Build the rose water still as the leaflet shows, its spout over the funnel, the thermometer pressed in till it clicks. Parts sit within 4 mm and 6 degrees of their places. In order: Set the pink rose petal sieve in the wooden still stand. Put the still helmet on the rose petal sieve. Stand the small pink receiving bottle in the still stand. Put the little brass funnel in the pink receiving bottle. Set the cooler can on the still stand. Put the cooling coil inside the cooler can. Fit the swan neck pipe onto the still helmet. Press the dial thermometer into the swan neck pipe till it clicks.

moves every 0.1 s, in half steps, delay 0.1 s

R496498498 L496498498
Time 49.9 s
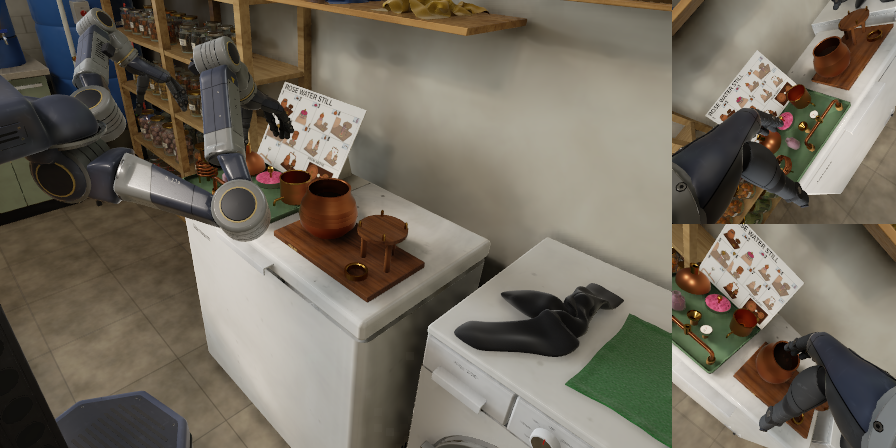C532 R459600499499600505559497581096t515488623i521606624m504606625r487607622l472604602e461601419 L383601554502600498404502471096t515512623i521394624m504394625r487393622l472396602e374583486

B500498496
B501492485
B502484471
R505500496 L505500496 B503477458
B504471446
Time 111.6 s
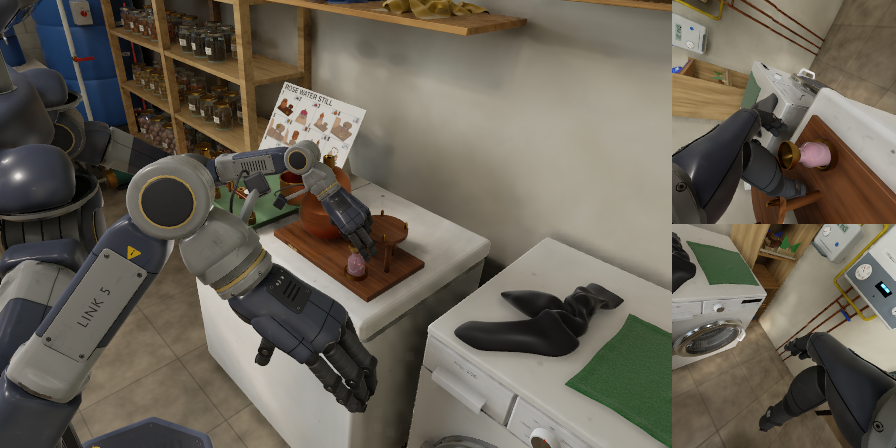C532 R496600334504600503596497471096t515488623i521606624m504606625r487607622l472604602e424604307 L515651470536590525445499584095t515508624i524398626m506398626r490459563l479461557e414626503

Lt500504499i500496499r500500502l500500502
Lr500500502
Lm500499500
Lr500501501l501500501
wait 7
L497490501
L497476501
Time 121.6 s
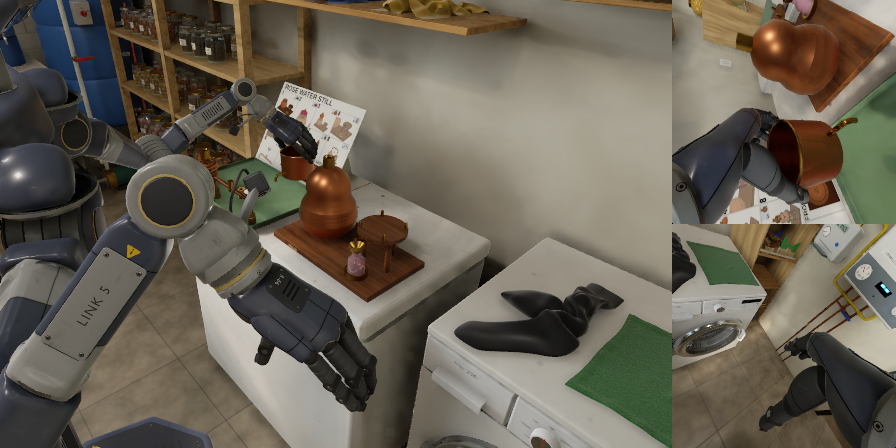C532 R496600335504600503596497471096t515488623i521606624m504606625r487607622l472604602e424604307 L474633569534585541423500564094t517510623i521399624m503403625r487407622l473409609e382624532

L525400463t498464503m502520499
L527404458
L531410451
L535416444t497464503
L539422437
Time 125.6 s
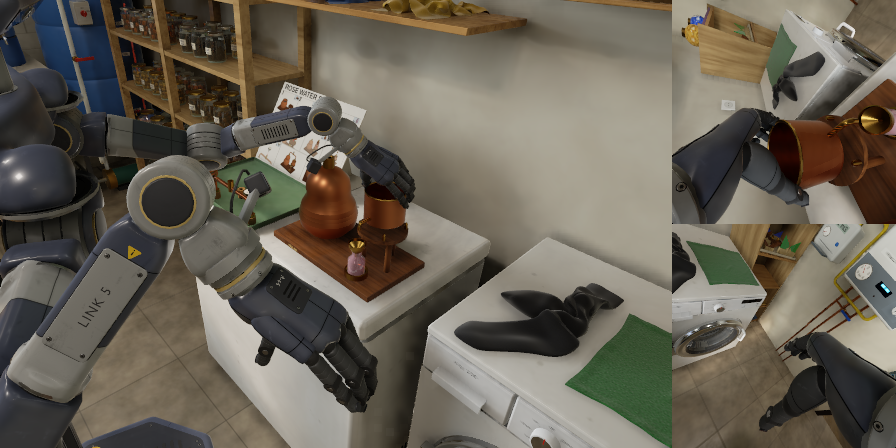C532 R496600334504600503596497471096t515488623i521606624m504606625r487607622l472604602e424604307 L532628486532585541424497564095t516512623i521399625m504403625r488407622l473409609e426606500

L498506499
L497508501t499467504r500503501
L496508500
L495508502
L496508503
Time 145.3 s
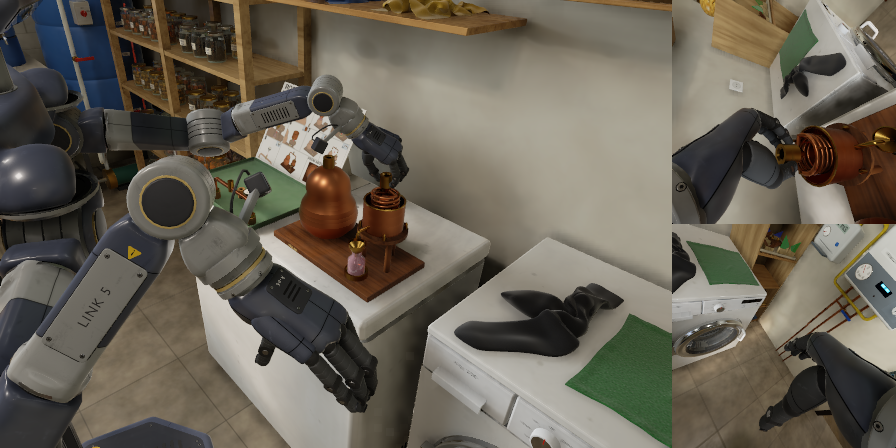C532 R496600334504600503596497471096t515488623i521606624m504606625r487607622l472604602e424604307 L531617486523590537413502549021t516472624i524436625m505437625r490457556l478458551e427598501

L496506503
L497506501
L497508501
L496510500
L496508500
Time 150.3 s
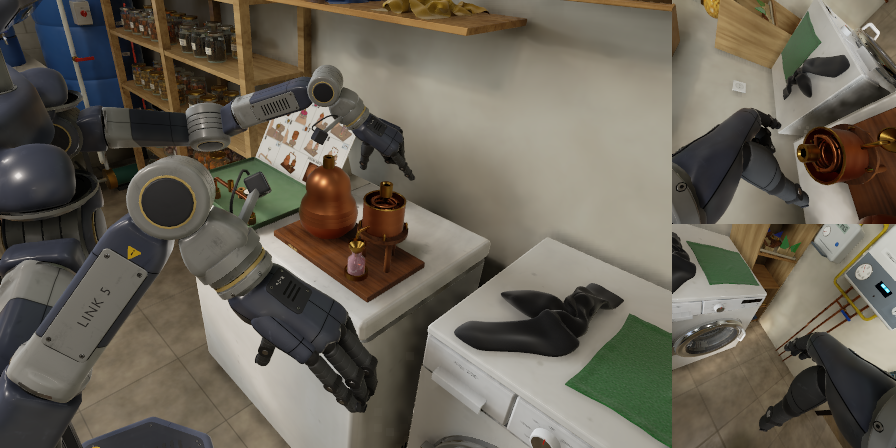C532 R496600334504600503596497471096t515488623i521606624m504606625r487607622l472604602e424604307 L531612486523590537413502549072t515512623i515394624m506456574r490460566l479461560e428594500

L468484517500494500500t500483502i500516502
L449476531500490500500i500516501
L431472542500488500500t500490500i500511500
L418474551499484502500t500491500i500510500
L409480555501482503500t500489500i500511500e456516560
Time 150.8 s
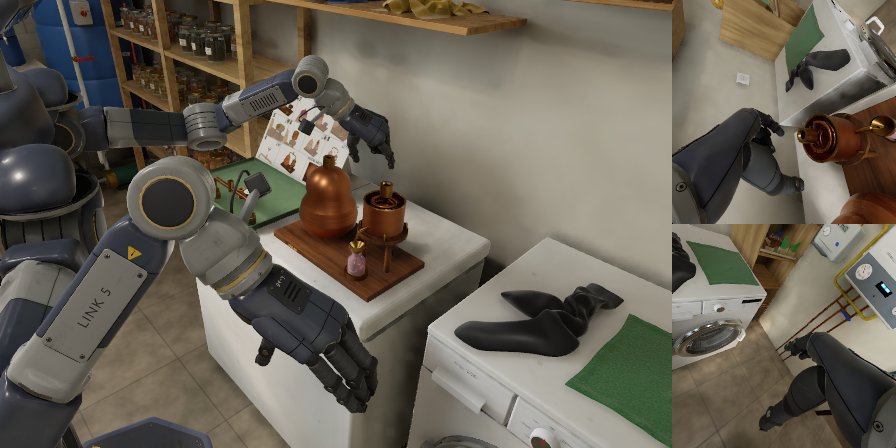C532 R496600334504600503596497471096t515488623i521606624m504606625r487607622l472604602e424604307 L519606493521590539409503542044t515494625i515413626m506456574r490460566l479461560e421598512

L405488557501480503500t500498500i500503500e452518558
L402498558501476503500t501487498i501512498m500500498r500500498l500499498e452524551
L404506559499474502500t500499500i500502500m501500500r499500500l501500500e446528548
L405514557499476502500t500498500m500500501r500500501l500500501
L405520557501474503500m500500501r500500501l500500501
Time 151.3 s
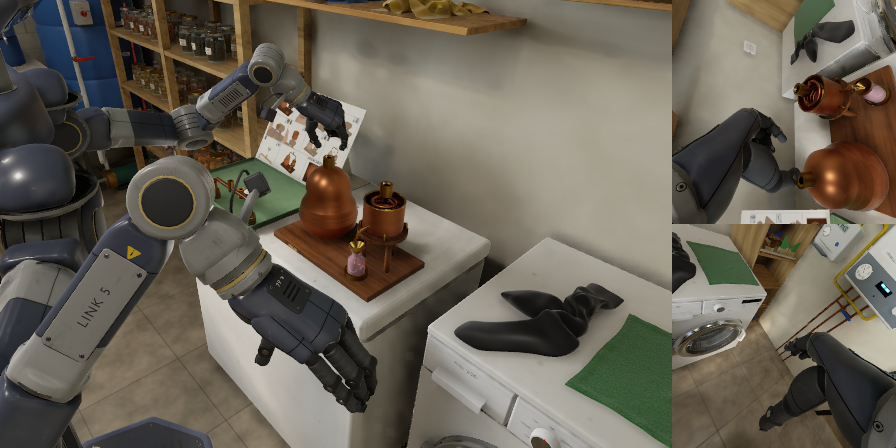C532 R496600334504600503596497471096t515488623i521606624m504606625r487607622l472604602e424604307 L493605509512590542402502522027t515483624i516425625m506456573r490460565l479461559e406605527

L408526557501474503500
L408532557501474503500
L409538555501472503500
L410542556501472503500e429538521
L413544555501474503500
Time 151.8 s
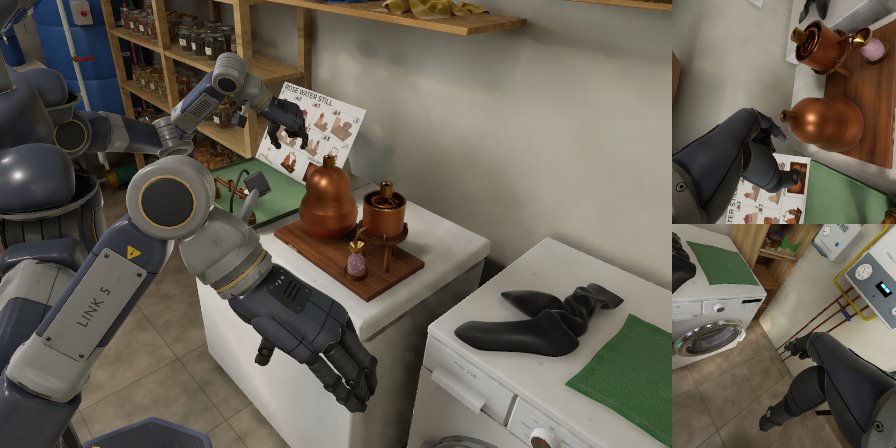C532 R496600334504600503596497471096t515488623i521606624m504606625r487607622l472604602e424604307 L468614524500590545400501497029t515484625i515423626m506456574r490460566l478461560e389617533

L413546555501474503500
L414548553501476503500
L414550553499478502500
L415552552499478502500
L418556551502480501500e416548475
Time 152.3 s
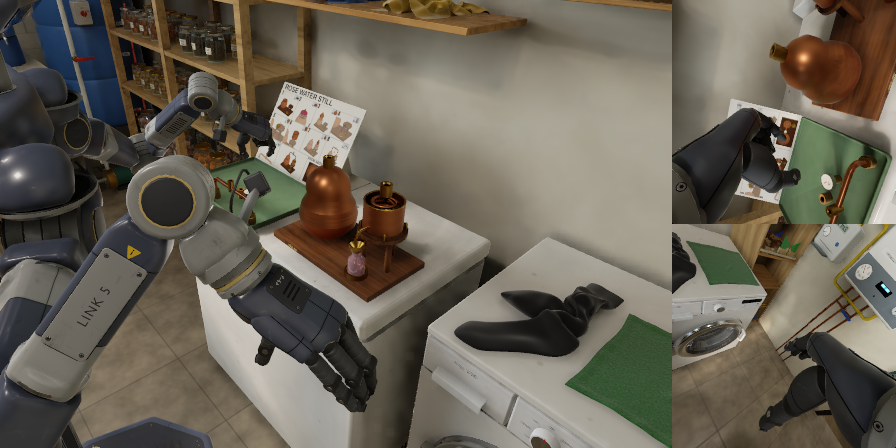C532 R496600335504600503596497471096t515488623i521606624m504606625r487607622l472604602e424604307 L442629540488589543404500473029t515484625i515423626m506456574r490460566l478461560e367631532

L424558547502482501500e418546467
L435556540500486500500
L450552530500490500500
L470544518
L485532508
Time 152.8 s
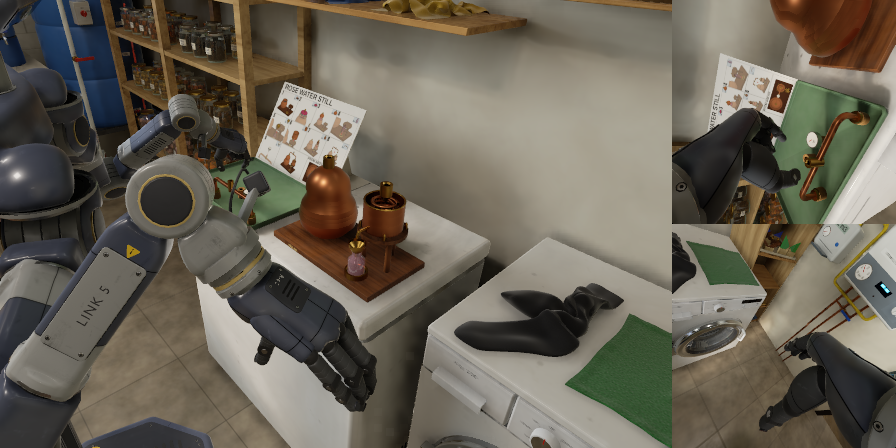C532 R496600335504600503596497471096t515488623i521606624m504606625r487607622l472604602e424604307 L427643549483589542407500462029t515484625i515423626m506456574r490460566l478461560e349643521

L494518503
hold
L497500501
hold
L497500501t500494500i500505500
L496510503
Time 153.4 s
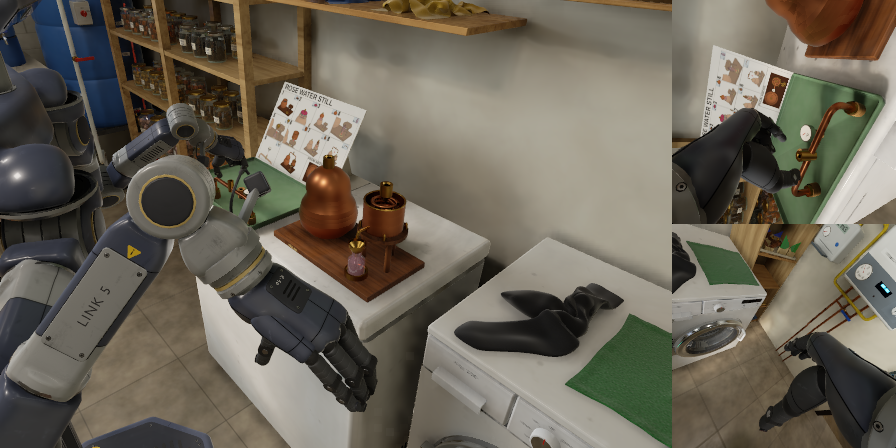C532 R496600335504600503596497471096t515488623i521606624m504606625r487607622l472604602e424604307 L426646550483589542407500462028t515483625i515424626m506456574r490460566l478461560e348644519

L495524504t500494500i500506500
L495536504t500495500i500506500
L495542504t500495500i500506500e485516474
L496538503502500501500t500495500i500506500e487512477
L497526501t500495500i500506500
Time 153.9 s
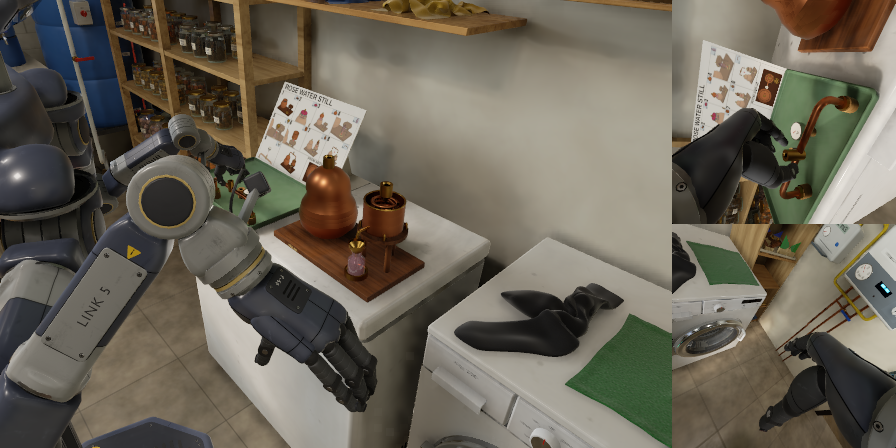C532 R496600335504600503596497471096t515488623i521606624m504606625r487607622l472604602e424604307 L426655551482589542408500462014t515474625i515433626m506456574r490460566l478461560e345648512

L498512499500500500500t500494500i500506500
Lt499495500i500506500
Lt499494500i500506500
Lt500499500
L497500501t501494498i501506498
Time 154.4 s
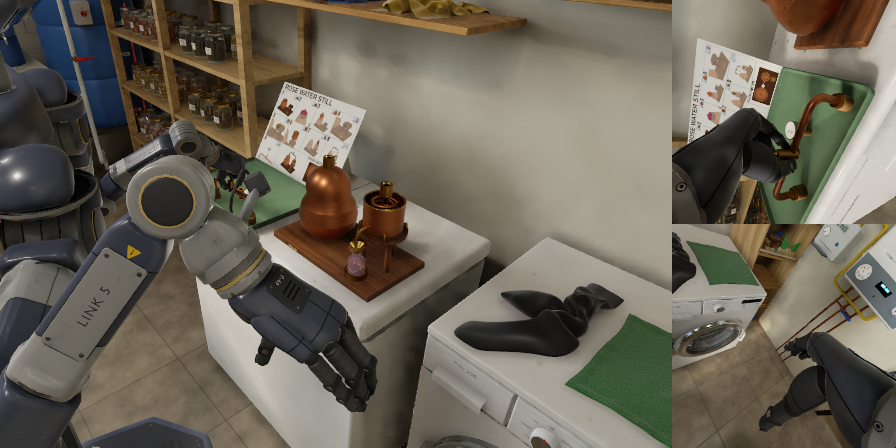C532 R496600335504600503596497471096t515488623i521606624m504606625r487607622l472604602e424604307 L426657551482589542408500462006t515469625i515439627m506456574r490460566l478461560e344649511

Lt501488496i502511496m500500497r500500497l500500497
Lt501484495i502514495l501500497
Lm500500497r500500497
Lm500500497r500500497l501499498
Lm500500497l501499498
Lm500500497r500500497l500500498
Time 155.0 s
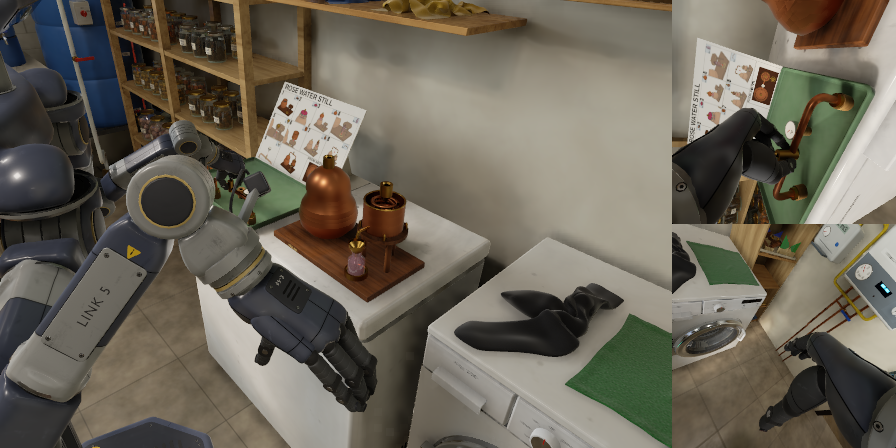C532 R496600335504600503596497471096t515488623i521606624m504606625r487607622l472604602e424604307 L426657551482589542408500462005t515468625i516440626m506456569r490460561l479460555e344649511

Lm500500497r500500497l500500498
hold
Lm500500497r500499497l500499498
L500500500
Lm500500497l500499498
hold
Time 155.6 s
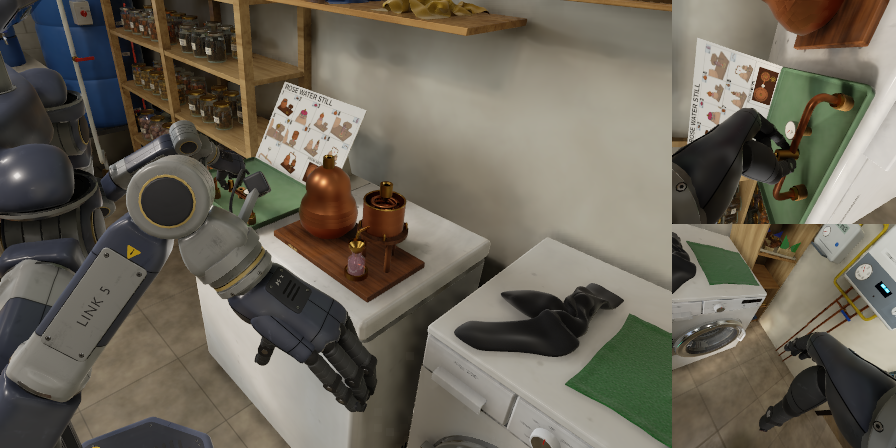C532 R496600335504600503596497471096t515488623i521606624m504606625r487607622l472604602e424604307 L426657551482589542408500462005t515468625i516440626m507456564r490459557l478459552e344649511

Lm500499498r500499499l500499499
L498500499
hold
L498492499r499499499
L498480499
L498460499
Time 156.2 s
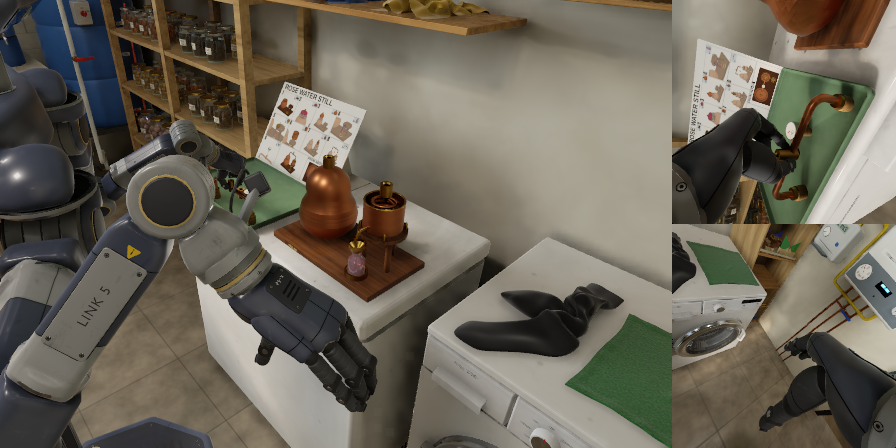C532 R496600335504600503596497471096t515488623i521606624m504606625r487607622l472604602e424604307 L426655551482589542407500462005t515468625i516440626m507455563r490458556l478458551e345648512

L500442500
L510426490
L524416477
L538416464e570440568
L547420455e584434559
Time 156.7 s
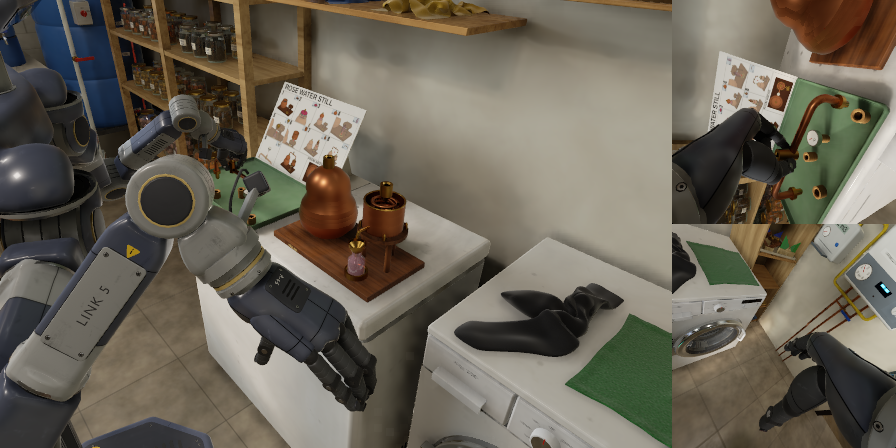C532 R496600335504600502596497471096t515488623i521606624m504606625r487607622l472604602e424604307 L431636546483589542407500462005t515468625i516440626m507455563r490457556l478458551e357637527

L553424449e596436545
L557430447e602436530
L559434446e602436517
L560436444e594428511
L564438446e583408511
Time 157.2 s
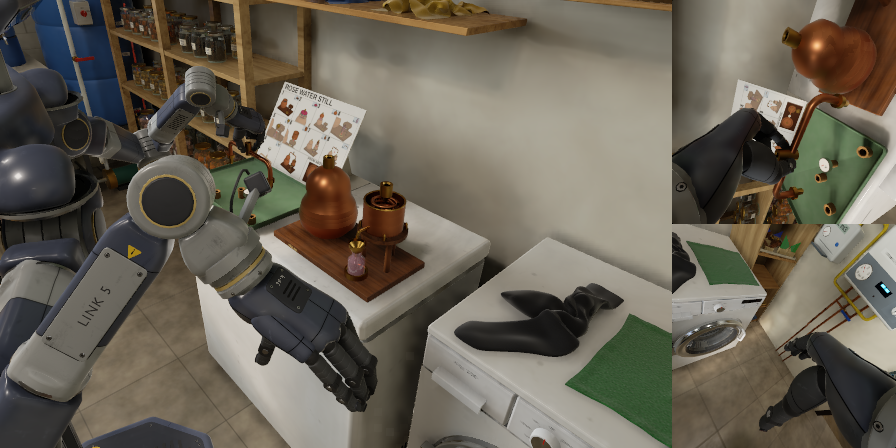C532 R496600335504600503596497471096t515488623i521606624m504606625r487607622l472604602e424604307 L448617532482589542408500462005t515468625i516440626m507455563r490457556l478458551e383619535

L567440448e573398508
L571442450e570398497
L574446452e564396487
L577450455e553392481
L579452459498498499500e548394471
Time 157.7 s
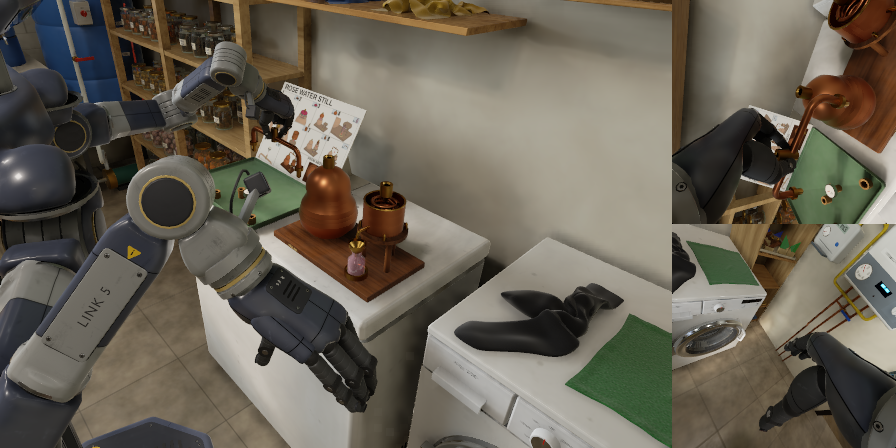C532 R496600334504600503596497471096t515488623i521606624m504606625r487607622l472604602e424604307 L469602518482589542408499462005t515468625i516440626m507455563r490457556l478458551e401590533

L584456464e554412455
L589462466e558444443
L593468471e561466433
L596472475e562474424
L596480479e555476421
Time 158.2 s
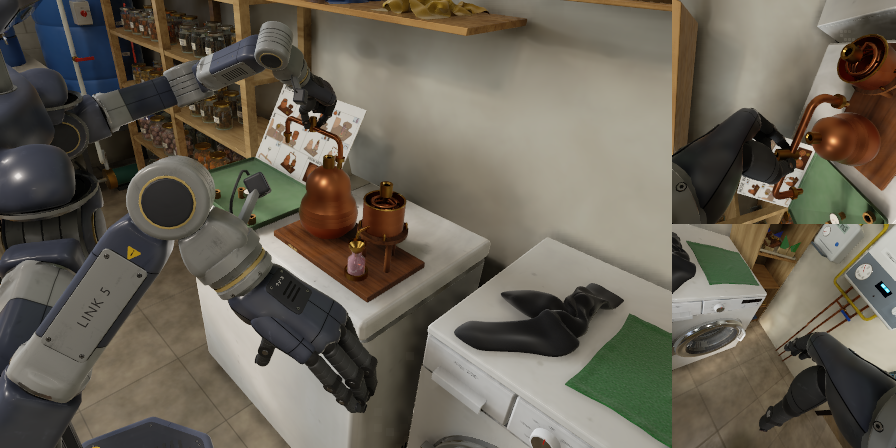C532 R496600334504600503596497471096t515488623i521606624m504606625r487607622l472604602e424604307 L494592509481589541408499460005t515468625i516440626m507455563r490457556l478458551e418573517

L593488480e554484409
L580500482e546496411
L563518484
L542526493
L521528500
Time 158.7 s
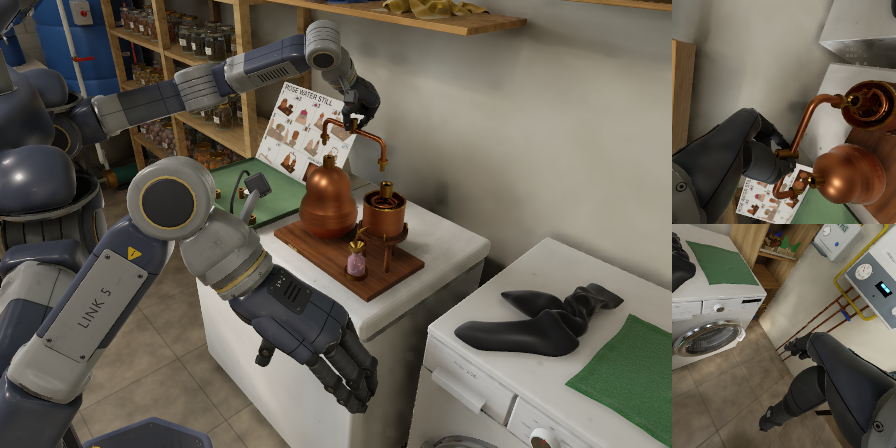C532 R496600334504600503596497471096t515488623i521606624m504606625r487607622l472604602e424604307 L514593503481589541408499461005t515468625i516440626m507455563r490457556l478458551e429571496

L504522505
L496512503
hold
L496500500501500498500
hold
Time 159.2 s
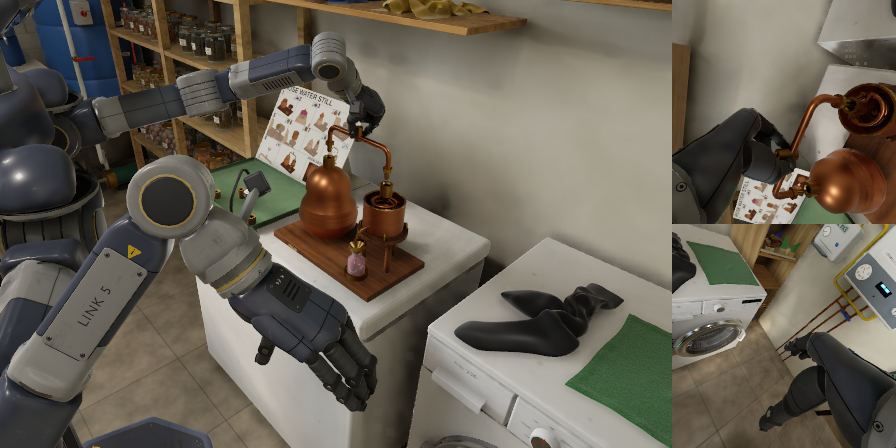C532 R496600335504600503596497471096t515488623i521606624m504606625r487607622l472604602e424604307 L515596504482589542408500461005t515468625i516440626m507455563r490457556l478458551e429573496

hold
hold
L496500503501498498500
L495504502
L495508502504498497500
L494508503t502486496i502514495r500499500
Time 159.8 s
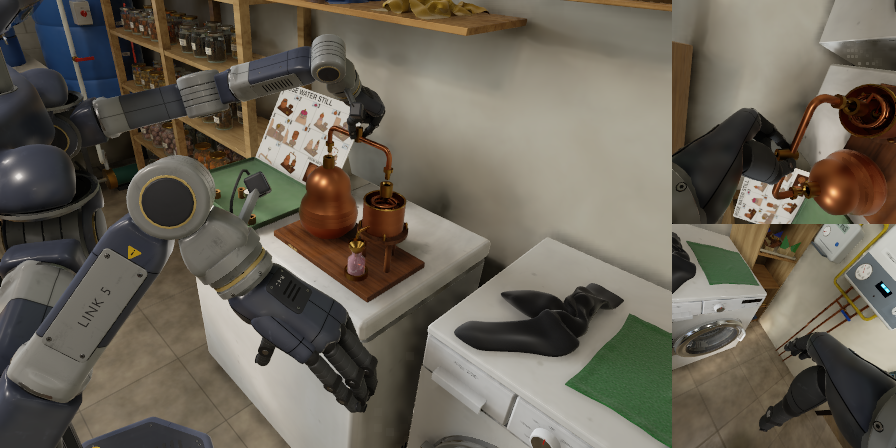C532 R496600334504600503596497471096t515488623i521606624m504606625r487607622l472604602e424604307 L515597504482589542408501460005t515468625i516440626m507455563r490457556l478458551e429574497

L495510502
L495510502
L496508500
L497508501
L497508501
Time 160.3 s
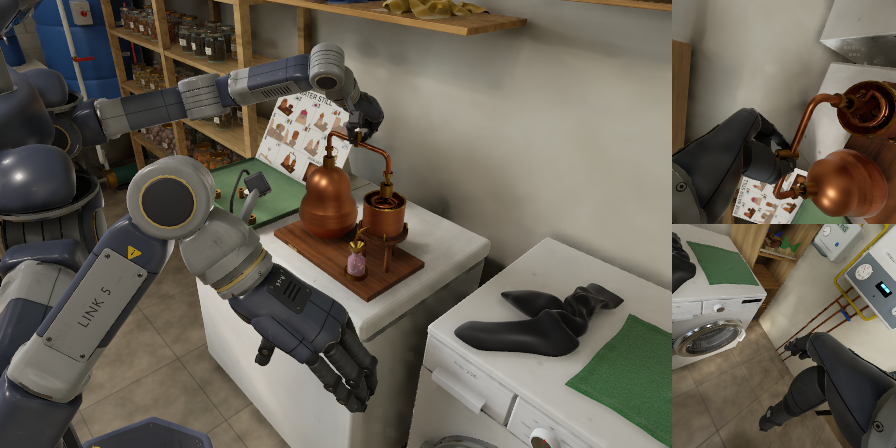C532 R496600335504600503596497471096t515488623i521606624m504606625r487607622l472604602e424604307 L515600504483588543409502460005t515468625i516441626m507455563r490457556l478458551e429576498

L496510500
L496510500
L495508502
L496508503
L497508501
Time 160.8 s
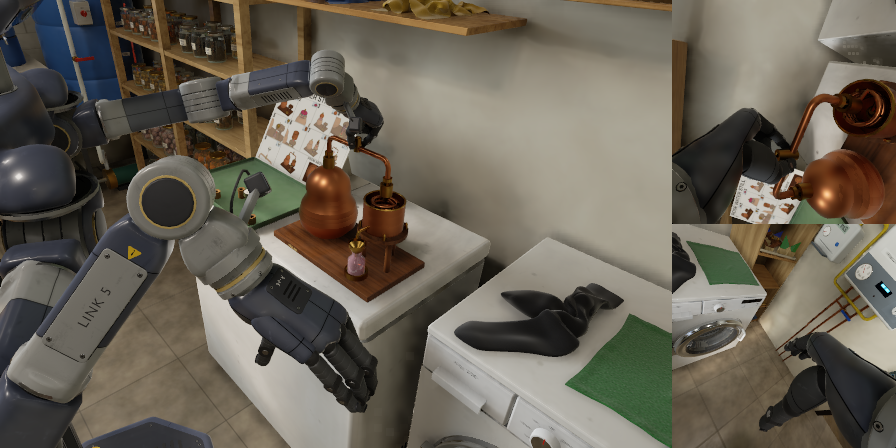C532 R496600334504600503596497471096t515488623i521606624m504606625r487607622l472604602e424604307 L515603504483588543409502460005t515468625i516441626m507455563r490457556l478458551e428578499

L497508501
L496508500
hold
hold
hold
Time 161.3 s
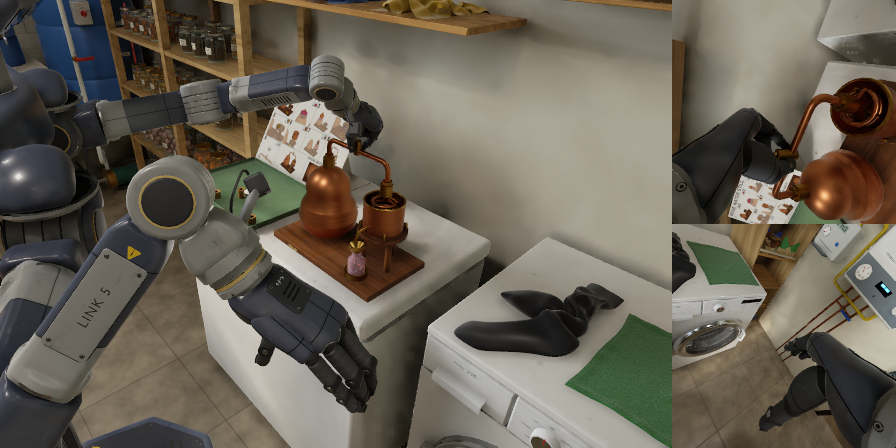C532 R496600334504600503596497471096t515488623i521606624m504606625r487607622l472604602e424604307 L515605504483588543409502460005t515468625i516441626m507455563r490457556l478458551e428579499

Lt502489496i502511496
Lt501496499i501504499
Lt500501500i500499500
Lt500502500i500498500
Lt500503500i499497500
Lt500504500i499496500
Lt500510500i499489500m500499503r500500503l500500502
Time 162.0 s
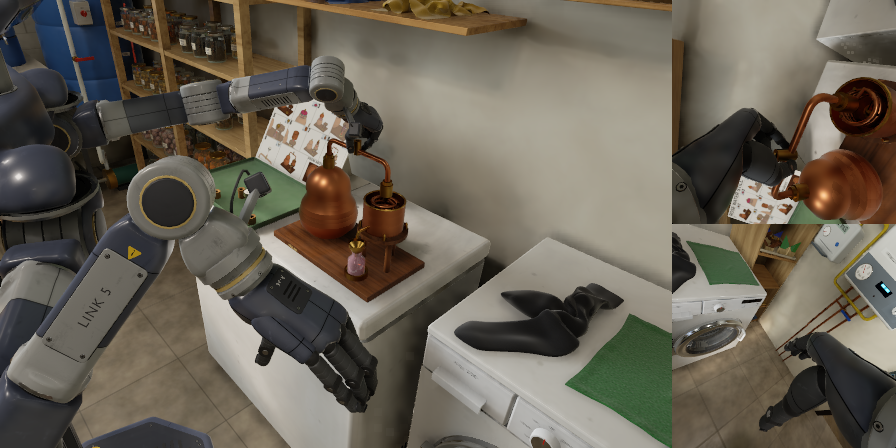C532 R496600335504600503596497471096t515488623i521606624m504606625r487607622l472604602e424604307 L515605504483588543409502459011t515471625i515437626m507455563r490457556l478458551e428579499

Lt500511500i500487500m500501506r500503506l501502505
Lm500503506r500501504l501503505
Lm500502507r500502506l501502505
Lm500500505r500501505l500500503
Lm500499504r500501503l500500502
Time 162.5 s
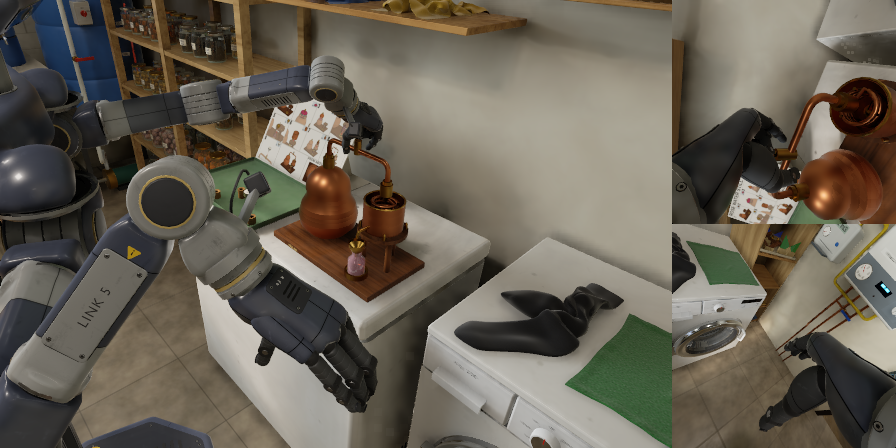C532 R496600334504600503596497471096t515488623i521606624m504606625r487607622l472604602e424604307 L515605504483588543409502460027t515482625i515424626m507457572r490460564l479461558e428579499

Lr500500502l500500502
hold
hold
L497486501
L497472501
L495458502
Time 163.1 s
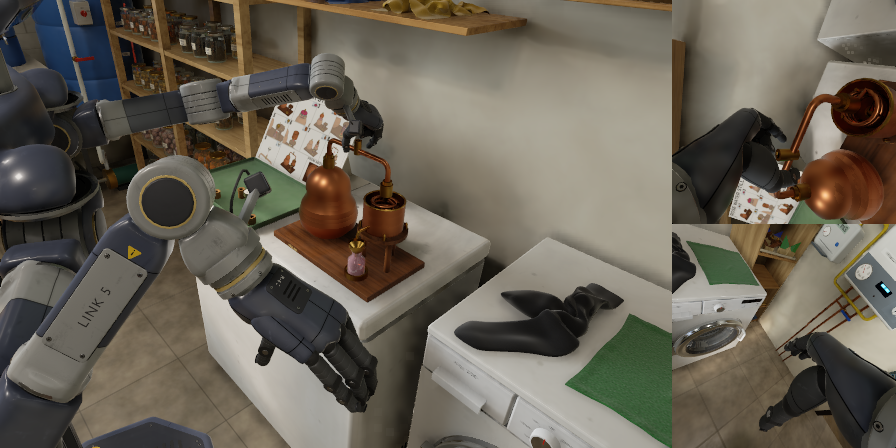C532 R496600335504600503596497471096t515488623i521606624m504606625r487607622l472604602e424604307 L515603504483589543409502459028t515483625i515424626m507456574r490460566l478461560e429578498

L495450502
L496456500
L496468500
L496484503
L497494501
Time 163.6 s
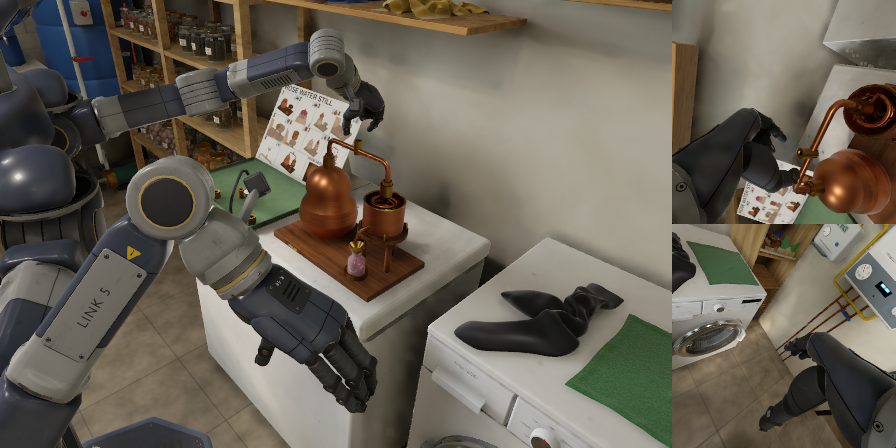C532 R496600334504600503596497471096t515488623i521606624m504606625r487607622l472604602e424604307 L515593504483589543409502459028t515483625i515424626m507456574r490460566l478461560e429572495

L497498501
hold
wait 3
L495498502
hold
hold
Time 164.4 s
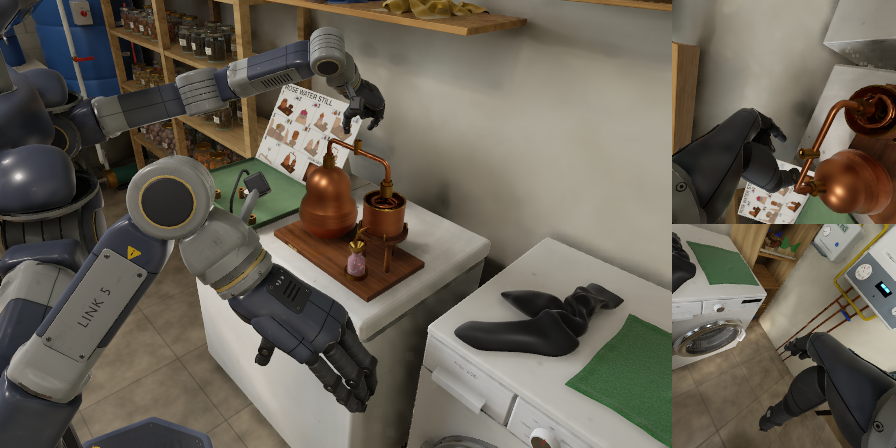C532 R496600334504600503596497471096t515488623i521606624m504606625r487607622l472604602e424604307 L515593504483588543409502460028t515483625i515424626m507456574r490460566l478461560e429572495

hold
Li500499500m500500501
Lt500506501i501492501m499500510
Lt500516501i504484501m498489532
Lt500525499i507476499m499460547
Lt500523498i506479498m500447539
Lt500515497i505487497m502455517
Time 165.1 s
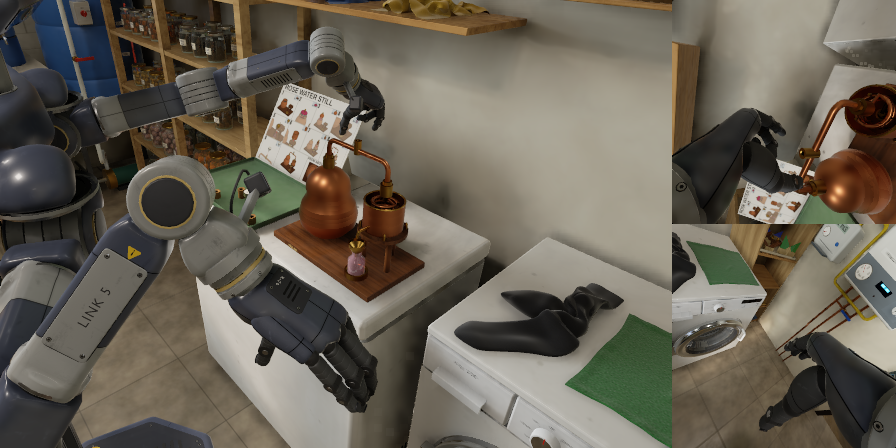C532 R496600334504600503596497471096t515488623i521606624m504606625r487607622l472604602e424604307 L515593504483588543409502460069t515502625i520402626m505433617r490460566l478461560e429572495

Lm501472502
hold
hold
Lm500498500
hold
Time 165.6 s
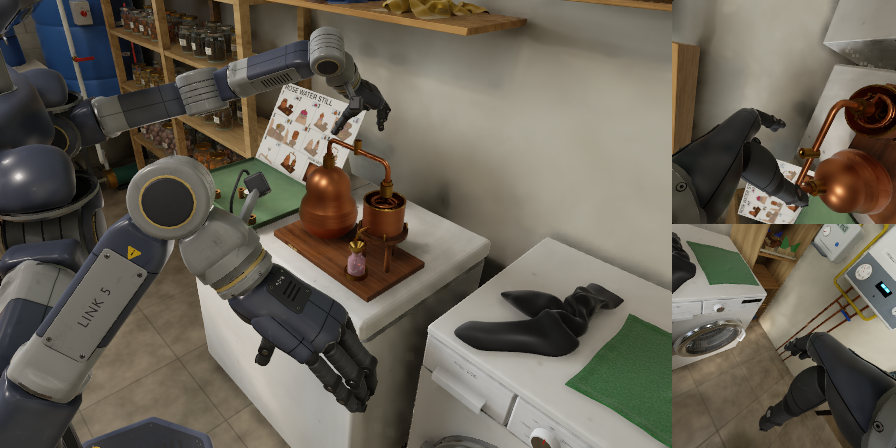C532 R496600334504600503596497471096t515488623i521606624m504606625r487607622l472604602e424604307 L515593504483588543409502460096t515512623i523398626m506394625r490460566l478461560e429572495

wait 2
L482494508500502500500t500496501i500499500m500502500
L466488520500506500500t500484502i500508500m500510500e479498550
L446484537498510499500t500483502i500510500m500512500
L429486546498514499500t500487500i500510499m500512500
L413498555499520502500t500497500i500502499m500506500
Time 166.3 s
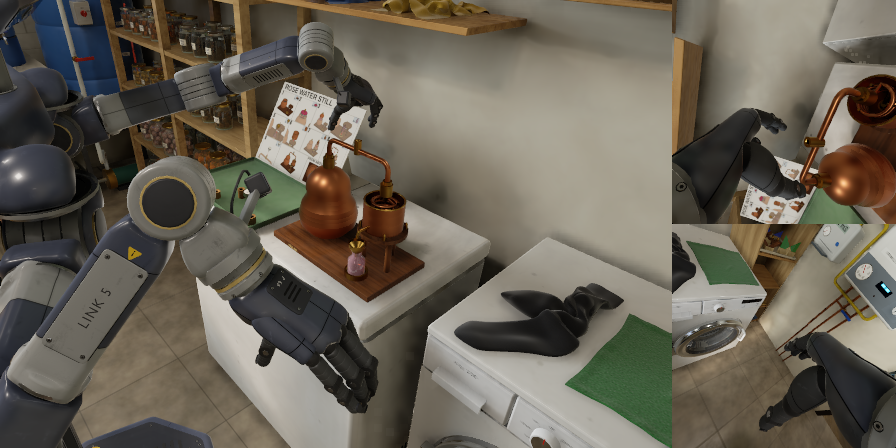C532 R496600334504600503596497471096t515488623i521606624m504606625r487607622l472604602e424604307 L507590509486589544406503465077t515497625i523407626m506404625r490460566l478461560e421574512

L407510558499526502500t500498500i500504500m500505500
L406524560499528502500t500497500i500501500m500501500e411542597
L407536558499530502500t500492500i500503500m500502500r500500499l501500499e400548587
L410548556499532502500t500499500m500503500r501500500l501500500e395558575
L413554555499532502500t500497500i500503500r500500499
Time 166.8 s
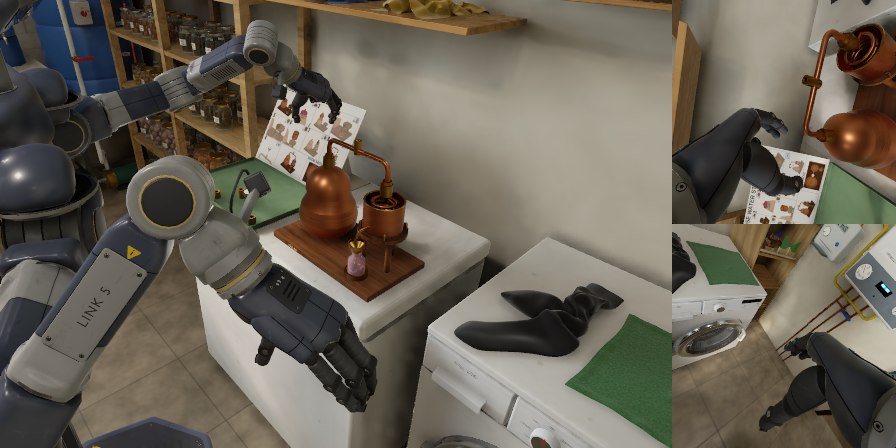C532 R496600334504600503596497471096t515488623i521606624m504606625r487607622l472604602e424604307 L481598526498588547400502493064t515490625i523412625m506411625r490460566l479461559e395586537

L416558554498534504500t500503500i500501500r500500501
L419562552499534502500
L420568550497532501500t500503500
L423570549499532502500e389574499
L427572547500532500500e394570485
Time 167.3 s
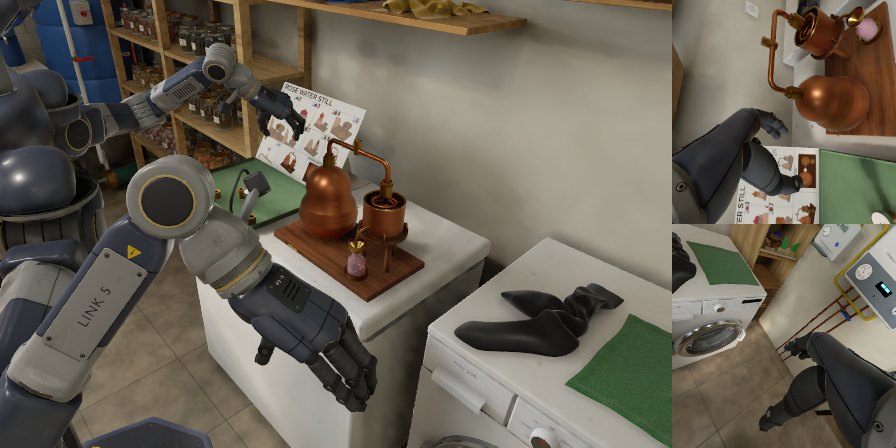C532 R496600335504600503596497471096t515488623i521606624m504606625r487607622l472604602e424604307 L460616540512589545403501524066t515493625i523413625m506412625r490460566l479461560e365607543

L428574545500532500500
L430578544499530502500
L435582544499528502500
L440586540499526502500
L445588534502524501500e452546458
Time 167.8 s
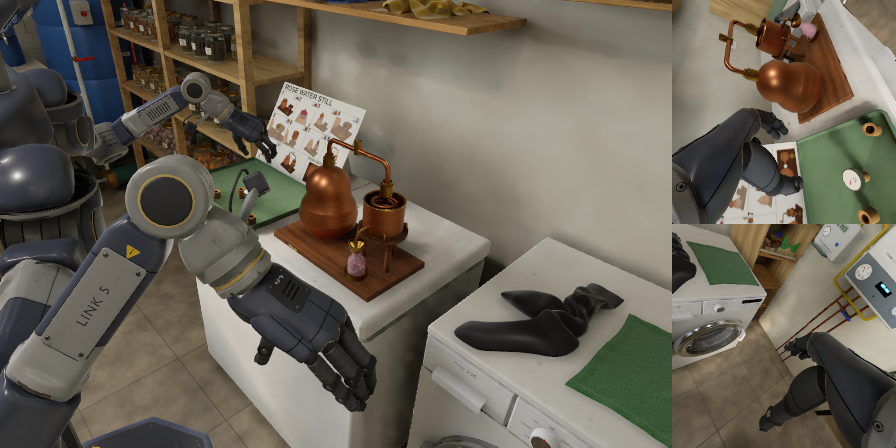C532 R496600335504600503596497471096t515488623i521606624m504606625r487607622l472604602e424604307 L444636551522589540412501548066t515493625i523413625m506412625r490460566l479461560e343626533

L459582525502520501500e467536464
L473572517500514500500e482530470
L484554509
L493536505
L497518501
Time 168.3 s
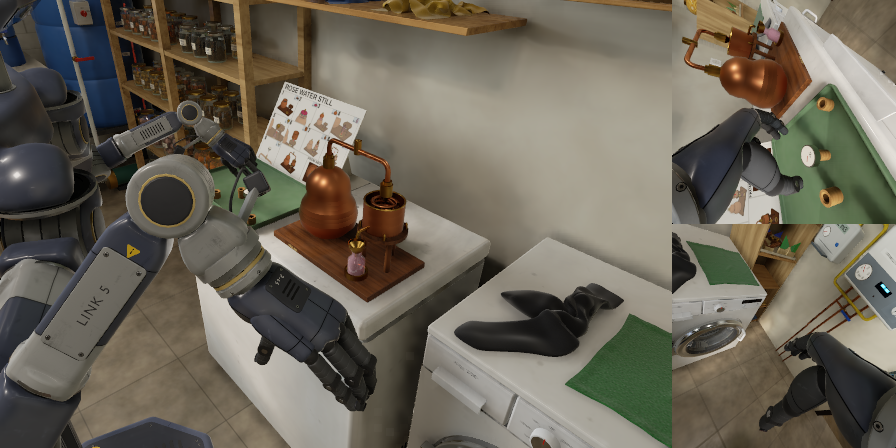C532 R496600335504600503596497471096t515488623i521606624m504606625r487607622l472604602e424604307 L436655556527589536419501559066t515493625i523413625m506412625r490460566l479461560e337634526

hold
hold
hold
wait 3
L501498498
hold
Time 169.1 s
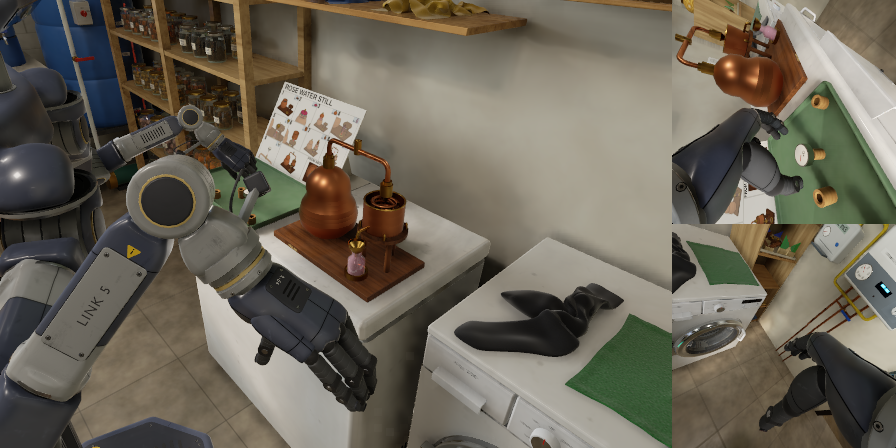C532 R496600335504600503596497471096t515488623i521606624m504606625r487607622l472604602e424604307 L436656556527589537419500559066t515493625i523413625m506412625r490460566l479461560e337634525

L498500499
hold
Lt500496500i500505500m501504500
L499508502m501505500
L500520504t500496500i500505500m500505500
L502530505t500496500i500505500m500505500
L503536504t500496500i500505500m500505500
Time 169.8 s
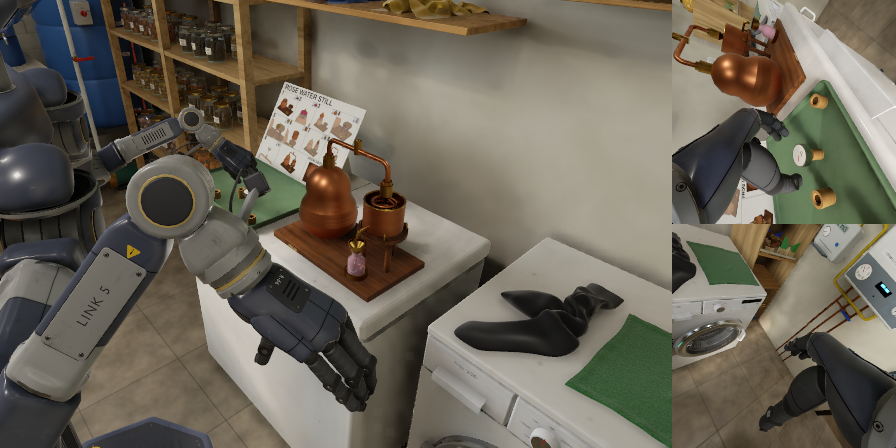C532 R496600335504600503596497471096t515488623i521606624m504606625r487607622l472604602e424604307 L437659556527589537419500559057t515490625i523418625m506418625r490460566l479461560e338636524

L499532502t500496500i500505500m500505500
L497522501t500496500i500505500m500505500
L498510499t500496500i500505500m500505500
Lt500496500i500505500m500505500
Lt500496500i500505500m500505500
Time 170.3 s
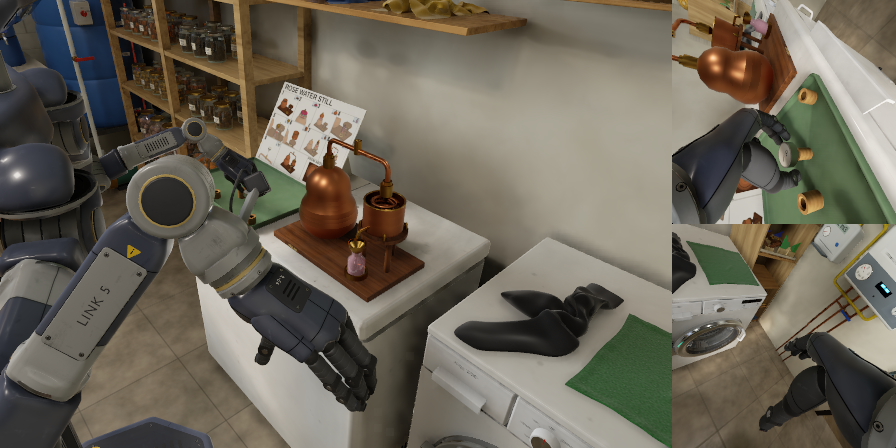C532 R496600335504600503596497471096t515488623i521606624m504606625r487607622l472604602e424604307 L437665557527589537419500559041t515483625i523427625m506426625r490460566l479461560e338638522

Lt500495500i501505500m500505500
Lt500495500i501505500m500505500
Lt500495500i500505500m500505500
Lt500493499i499503499m500503499r500500499
Lt502479495i498508498m499508497r500500497l500500498
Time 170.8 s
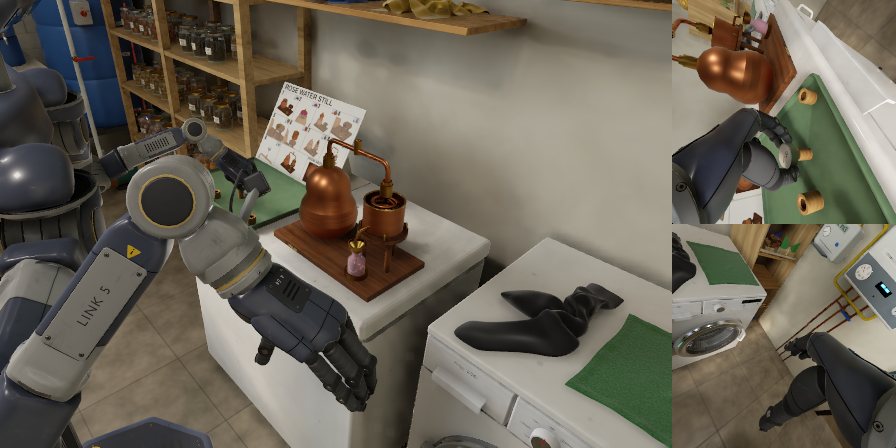C532 R496600335504600503596497471096t515488623i521606624m504606625r487607622l472604602e424604307 L437665557527589537419500559033t515480625i524432626m506431626r490460566l479461560e338638522

Lt503466488i498515495m499514493
Lt504463486i498517494m499517493r500500497l500500497
Lt503464486i498520493m500519492r500500497
Lr500500497l501499498
Lr500500497l501499498
